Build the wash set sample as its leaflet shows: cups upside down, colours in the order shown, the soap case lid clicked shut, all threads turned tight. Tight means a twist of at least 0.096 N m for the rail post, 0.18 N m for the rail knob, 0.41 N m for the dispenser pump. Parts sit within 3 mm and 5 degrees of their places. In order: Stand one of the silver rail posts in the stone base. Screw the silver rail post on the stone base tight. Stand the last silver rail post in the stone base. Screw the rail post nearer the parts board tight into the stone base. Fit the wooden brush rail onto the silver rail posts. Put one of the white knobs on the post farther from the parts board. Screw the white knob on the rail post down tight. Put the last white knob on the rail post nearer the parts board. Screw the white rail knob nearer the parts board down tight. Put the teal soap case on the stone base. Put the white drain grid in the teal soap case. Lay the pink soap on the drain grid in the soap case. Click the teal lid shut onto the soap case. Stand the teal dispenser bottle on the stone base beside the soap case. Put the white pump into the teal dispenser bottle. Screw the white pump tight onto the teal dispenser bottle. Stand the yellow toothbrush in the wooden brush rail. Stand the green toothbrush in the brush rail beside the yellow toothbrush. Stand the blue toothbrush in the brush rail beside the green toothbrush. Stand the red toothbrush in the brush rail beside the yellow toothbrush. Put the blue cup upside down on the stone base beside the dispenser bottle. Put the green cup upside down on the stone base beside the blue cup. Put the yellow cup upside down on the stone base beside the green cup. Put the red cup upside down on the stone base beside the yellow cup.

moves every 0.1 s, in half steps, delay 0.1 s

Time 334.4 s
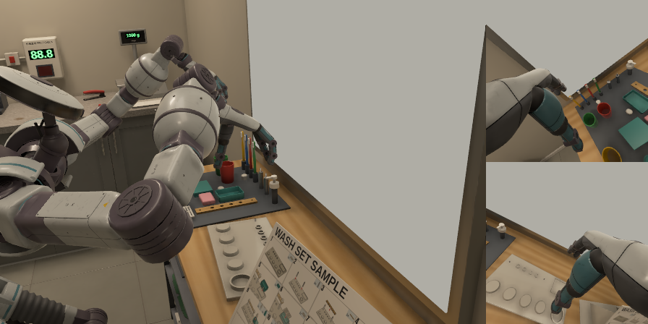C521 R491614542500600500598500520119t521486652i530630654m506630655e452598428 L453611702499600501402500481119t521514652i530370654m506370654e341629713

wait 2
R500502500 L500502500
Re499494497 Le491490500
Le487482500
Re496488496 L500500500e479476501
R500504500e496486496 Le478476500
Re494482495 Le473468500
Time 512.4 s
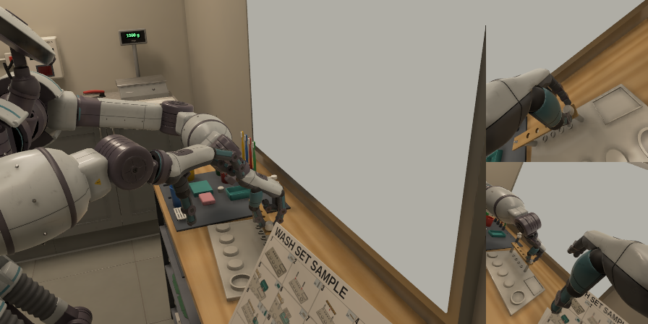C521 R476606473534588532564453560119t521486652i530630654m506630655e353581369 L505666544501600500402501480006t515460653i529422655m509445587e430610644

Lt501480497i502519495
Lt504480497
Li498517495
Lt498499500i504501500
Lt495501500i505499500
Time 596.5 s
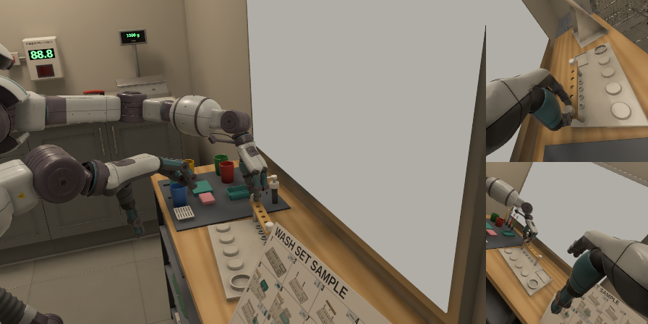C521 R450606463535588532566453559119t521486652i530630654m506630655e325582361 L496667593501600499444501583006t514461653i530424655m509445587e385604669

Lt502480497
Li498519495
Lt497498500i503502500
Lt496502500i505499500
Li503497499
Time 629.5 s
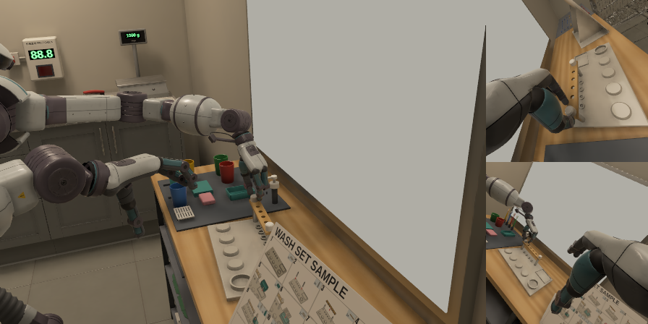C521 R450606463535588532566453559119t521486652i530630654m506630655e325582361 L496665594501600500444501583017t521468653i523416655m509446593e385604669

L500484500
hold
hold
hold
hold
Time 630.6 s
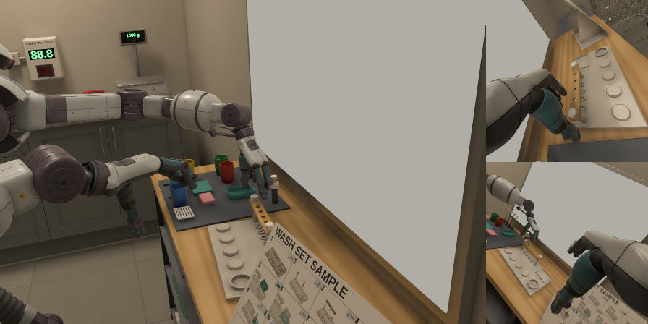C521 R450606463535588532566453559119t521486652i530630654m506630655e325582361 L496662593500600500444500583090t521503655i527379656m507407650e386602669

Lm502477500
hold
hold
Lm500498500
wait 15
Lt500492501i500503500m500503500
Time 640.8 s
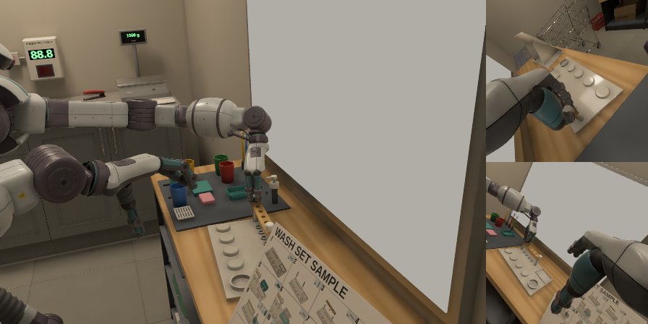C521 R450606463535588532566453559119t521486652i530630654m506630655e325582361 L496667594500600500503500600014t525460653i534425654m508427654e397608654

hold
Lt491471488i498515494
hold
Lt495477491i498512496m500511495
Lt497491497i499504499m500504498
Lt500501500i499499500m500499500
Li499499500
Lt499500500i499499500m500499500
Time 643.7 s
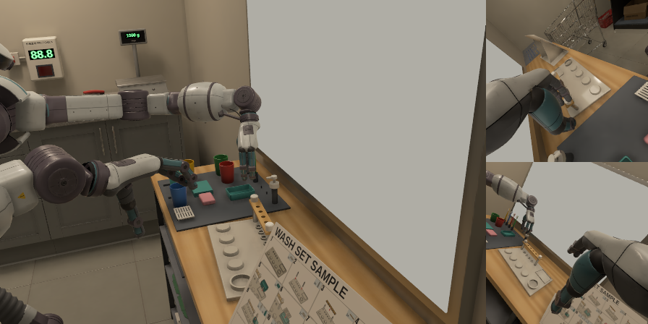C521 R450606463535588532566453559119t521486652i530630654m506630655e325582361 L490653613500600500491500600041t522473653i534412654m508411654e388602667

L473506592500486500500e449500545
L477522576500488500500e459506535
L484540555499492502500e468514522
L492542532499494502500
L499532515
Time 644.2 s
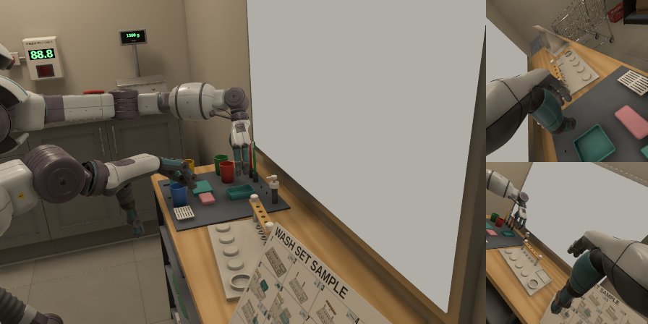C521 R450606463535588532566453559119t521486652i530630654m506630655e325582361 L484659633500600500481500598041t522473653i534412654m508411654e376603678

L500518504
hold
hold
L502508510501496498500t500502500i500497500m501498500
L505520525501494498500t500505500i500494500m501494500
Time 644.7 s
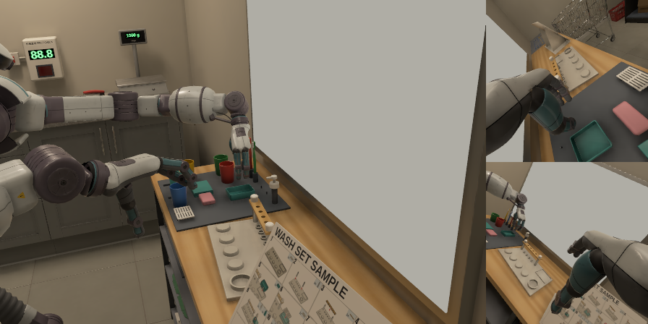C521 R450606463535588532566453559119t521486652i530630654m506630655e325582361 L484662634500600500480500598041t522473653i534412654m508411654e375605678

L506530540500492500500t500509500i500491500m501491500
L510536549500490500500t500511500i500490500m500490500
L509538550500488500500t500511500i500489500m500490500
L509534548500490500500t500511500i500489500m500489500
L505526537503492499500t500511500i500489500m500489500e499502502
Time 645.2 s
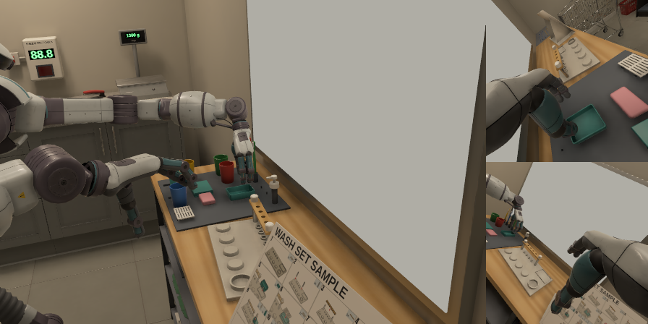C521 R450606463535588532566453559119t521486652i530630654m506630655e325582361 L486671646500600500471500596068t521486653i534397654m509398654e373608678

L504518522503494499500e496498503
L502508510
L500502504
hold
hold
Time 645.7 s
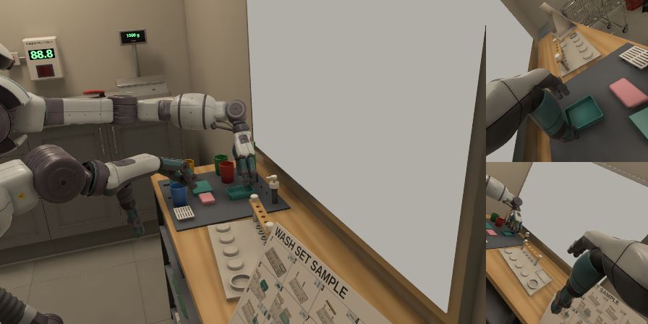C521 R450606463535588532566453559119t521486652i530630654m506630655e325582361 L487674651500600501468499595086t521495653i534389654m509389654e373609678

hold
L492514498
L483528498498500499500
L478540499
L479546500
L488542498
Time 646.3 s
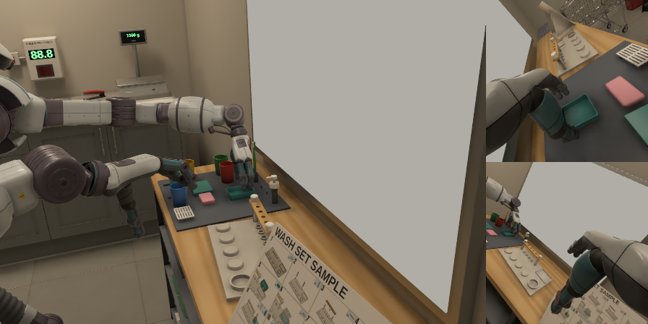C521 R450606463535588532566453559119t521486652i530630654m506630655e325582361 L484680650501600500468500595086t521495653i534389654m509389654e370612680

L495532497
L501516498
hold
hold
hold
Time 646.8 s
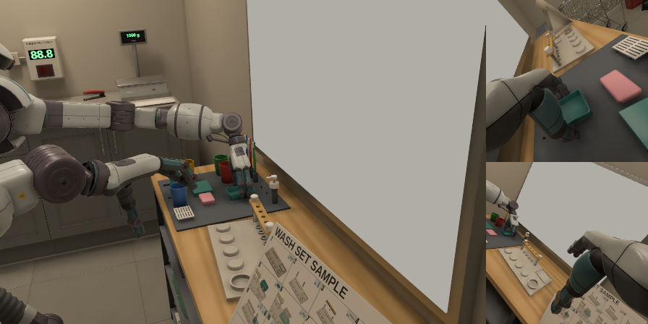C521 R450606463535588532566453559119t521486652i530630654m506630655e325582361 L482686650501600500468500595086t521495653i534389654m509389654e369615679

Lt500496500i500503500m500502500
Lt500493500i500506500m500505500
Lt500493500
Lt500494500i500506500m500505500
Lt500495500i500506500m500505500
Lt500495500i500506500m500505500
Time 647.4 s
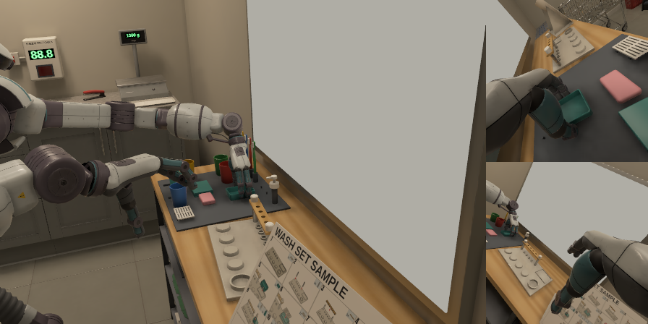C521 R450606463535588532566453559119t521486652i530630654m506630655e325582361 L482687650501600500468500595073t522488653i534395654m509394654e369615679

Li500505500m500505500
Lt500501500i499500500m500505500
Lt500497500i499501500m500501500
Lt501489500i499504500m500502500
Lt501482499i500508500m500505500
Lt501483499m500507499
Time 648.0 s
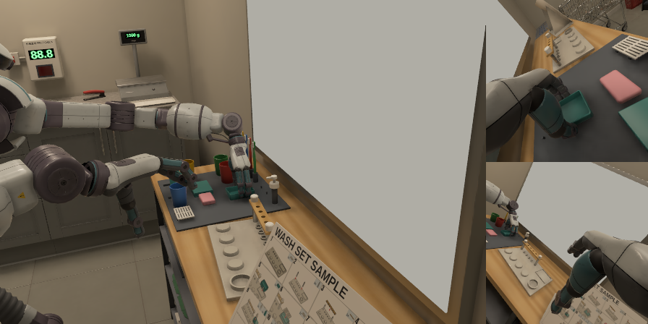C521 R450606463535588532566453559119t521486652i530630654m506630655e325582361 L482686650501600500468500595067t522486653i533399655m509398654e369615679

Lt501483498i499510499m500509498
L500492500i499510499e498490504
L500480500e499484506
L501462498
L500450496499498502500
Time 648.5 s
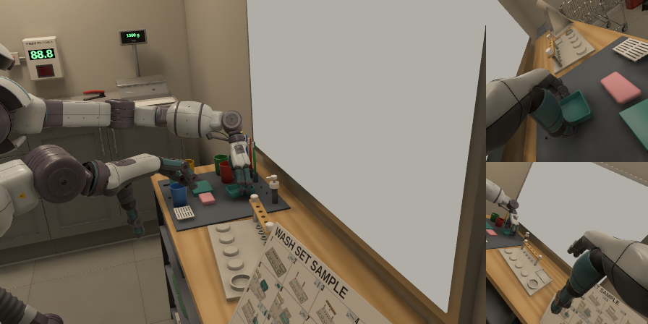C521 R450606463535588532566453559119t521486652i530630654m506630655e325582361 L482684650501600500468500595065t522484653i534399655m509399654e369613680

L501430489499494502500
L503414481500490500500e492462516
L507404470500486500500e490458515
L509404457500484500500e494462511
L513418441500480500500e499468506
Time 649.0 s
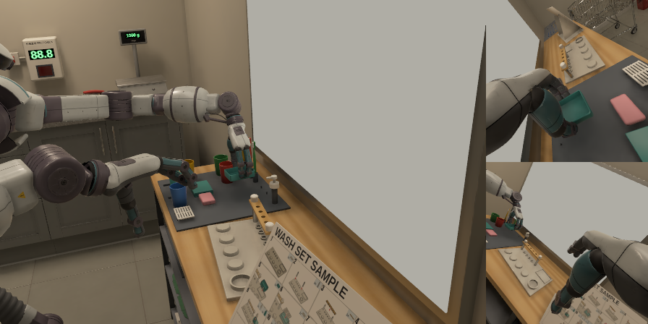C521 R450606463535588532566453559119t521486652i530630654m506630655e325582361 L483662645500600500459500591065t522484653i534400655m509399654e367605683

L516432427500474500500e505470503
L519452413500472500500e511476497
L520468402498472499500e519484490
L522484396498470499500e524486485
L522496394498470499500
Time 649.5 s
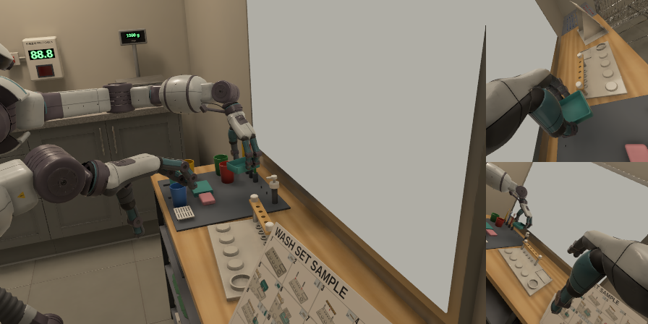C521 R450606463535588532566453559119t521486652i530630654m506630655e325582361 L488648622500600500438500578065t522484653i534400655m509399654e370598683

L522500394500470500500
L523500397500470500500
L524500395499470497500e543486466
L522502394499470497500e549488458
L521500393501470498500e553492451
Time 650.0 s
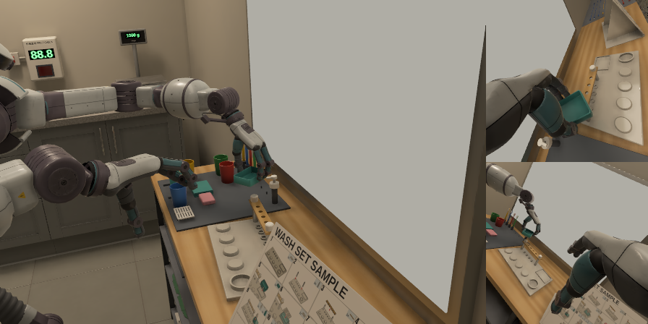C521 R450606463535588532566453559119t521486652i530630654m506630655e325582361 L494648594499600500418499558065t522484653i534400655m509399654e381595675

L522500394501470498500e558496442
L522502394501470498500e558496438
L522500394501470498500e560496430
L522500394501470498500e558500425
L522500394501470498500e558500417
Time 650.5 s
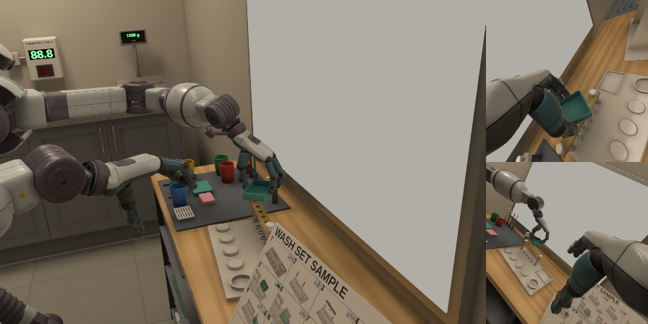C521 R450606463535588531566453559119t521486652i530630654m506630655e325582361 L500648565499600500405499532065t522484653i534400655m509399654e396593659

L521502393500472500500e557498410
L522502394500470500500e556496403
L522510396503470499500e553500397
L521524398503470499500e546510393
L519542406501472498500e539520394
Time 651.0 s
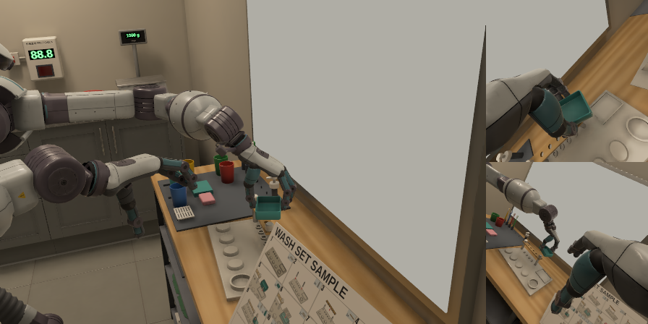C521 R450606463535588531566453559119t521486652i530630654m506630655e325582361 L506649537498600500400498505065t522484653i534400655m509399654e411593634

L516564418501474498500e530530401
L513584437503476499500e519542413
L510592451503480499500e512546427
L508590468501486498500e503546447
L505582482501492498500e498542465
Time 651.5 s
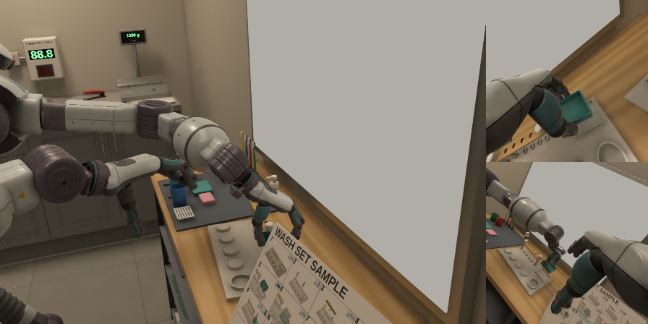C521 R450607463535588531566453559119t521486652i530630654m506630655e325582361 L510668518498600500402498483065t522484653i534400655m509399654e418601609

L501562494500496500500e497532480
L498544499500498500500
L500522500
hold
hold
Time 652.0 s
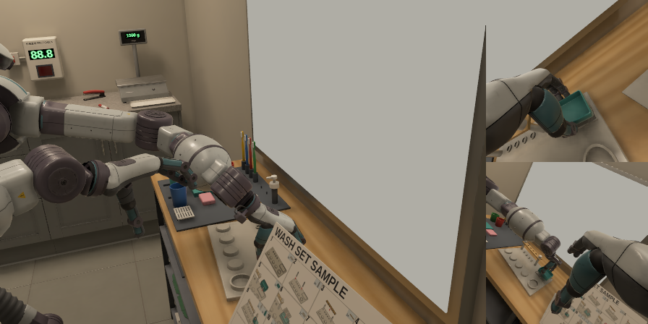C521 R450606463535588532566453559119t521486652i530630654m506630655e325582361 L511680517499600500402499479065t522484653i534400655m509399654e418609604

hold
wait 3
L500502500
L499506502
L500510504
L500510504497498501500
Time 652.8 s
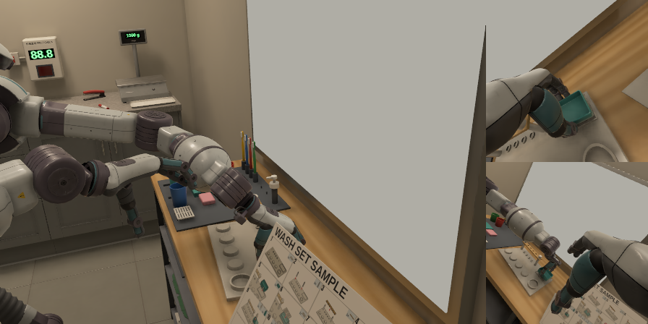C521 R450606463535588532566453559119t521486652i530630654m506630655e325582361 L511681517499600500402499480065t522484653i534400655m509399654e418609604

L501510503
L500510500
L500510500
L500508500
L500510500
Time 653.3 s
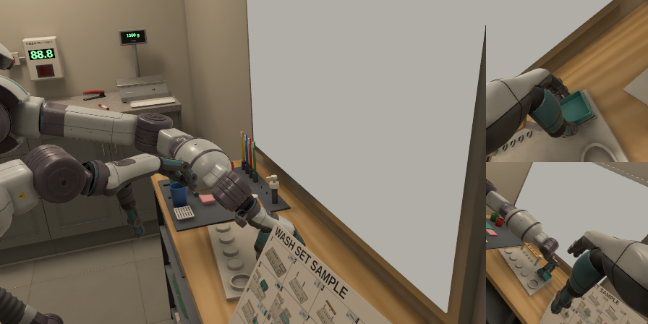C521 R450606463535588532566453559119t521486652i530630654m506630655e325582361 L511684517498600499402498479065t522484653i534400655m509399654e417611604

L500510500
L500508500
L500504500
hold
hold
Lt500491500i500504500m500504500
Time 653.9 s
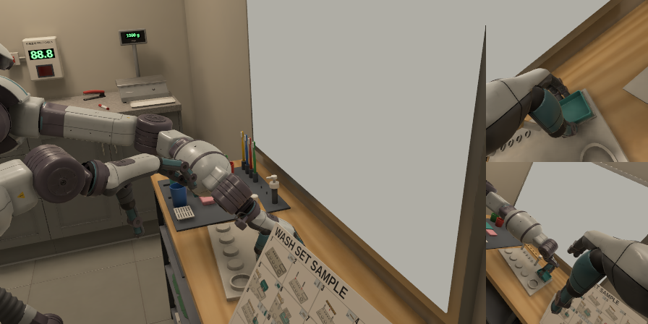C521 R450606463535588532566453559119t521486652i530630654m506630655e325582361 L511685517499600499402498479066t522486653i534399655m509399654e417612604

Lt500499500i500500501m500500501
Lt500501500i500499500m500499500
hold
Lt500501500i500499500m500499500
Li500499500m500499500
Lt500505500i500495500m500495500
Lt500506500i500495500m500494500
Lt500504500m500496500
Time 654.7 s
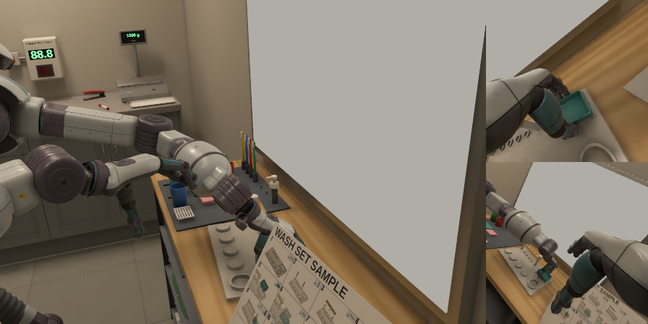C521 R450606463535588532566453559119t521486652i530630654m506630655e325582361 L511686517498600499402498479074t521489653i534395655m510395654e417612604

hold
L500494500
L500486500
L499472502500502500500e504480509
L496458503500504500500e505470516
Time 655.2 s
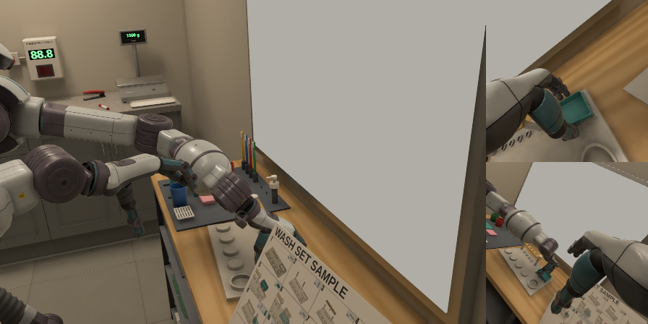C521 R450606463535588532566453559119t521486652i530630654m506630655e325582361 L511684517498600499402498479079t521492653i534393655m510392654e417612604

L495448504500508500500
L494452508500510500500
L494454511500510500500
L492452511500514500500
L489446517499520502500
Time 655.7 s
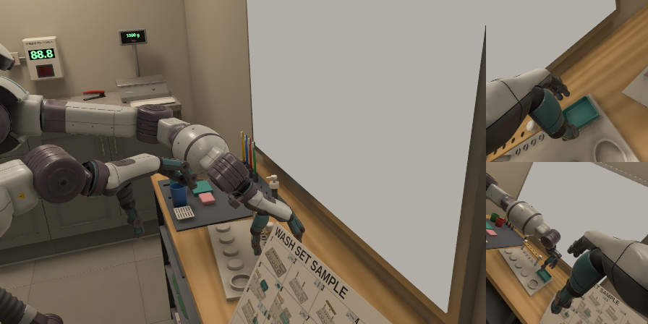C521 R450606463535588532566453559119t521486652i530630654m506630655e325582361 L509671519499600499401499487079t521492653i534393655m510392654e417605610

L482440525499526502500e490464556
L476442532500532500500e484464568
L470456539500536500500e478476575
L468476542499538502500e474490574
L469492545499538502500e470498573
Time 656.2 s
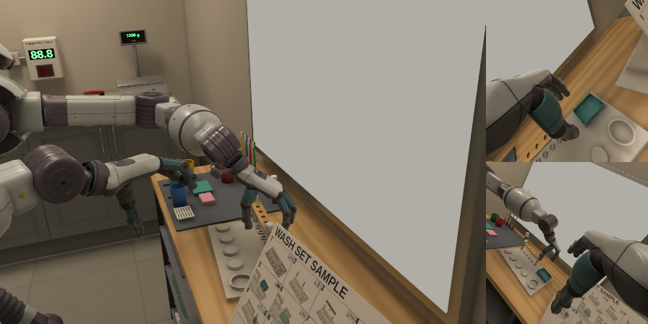C521 R450606463535588532566453559119t521486652i530630654m506630655e325582361 L503657527499600500401499516079t521492653i534393655m510392654e414597626

L468498547499538502500e467502571
L467502546499538502500e467502566
L467502546499538502500e467500562
L467502546499538502500
L465502545498538504500
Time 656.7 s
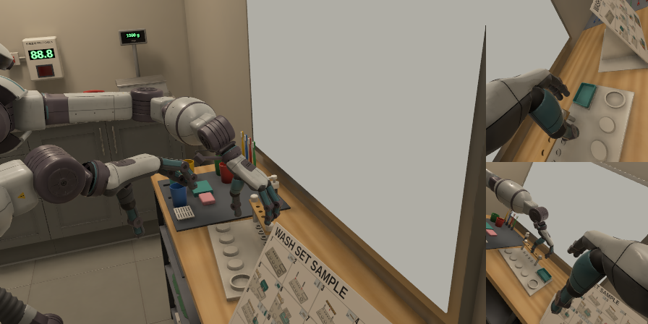C521 R450606463535588532566453559119t521486652i530630654m506630655e325582361 L494656539500600500413499549079t521492653i534393655m510392654e406597644

L467504546498538504500
L467504546499538502500
L467502546499538502500
L467502546499538502500e470502539
L465502545499538502500
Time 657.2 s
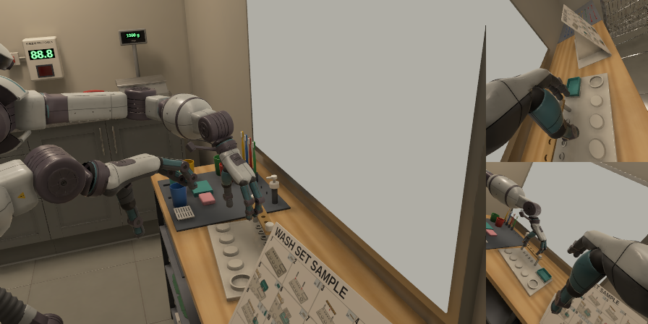C521 R450606463535588532566453559119t521486652i530630654m506630655e325582361 L484657551500600500436500577079t521492653i534393655m510392654e397599657

L465502545501538503500
L467502546501538503500
L467502546499538502500
L467502546499536502500
L468510539501536503500
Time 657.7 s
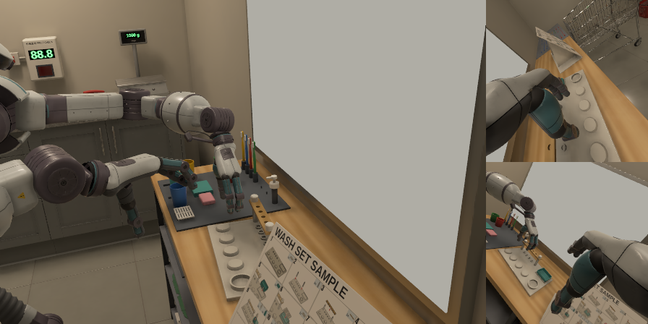C521 R450606463535588532566453559119t521486652i530630654m506630655e325582361 L475656564500600500467500594079t521492653i534393655m510392654e389601666

L474518536501532503500
L481528526501526503500e494512503
L490534515501518503500e498510499
L494526506501510503500
hold
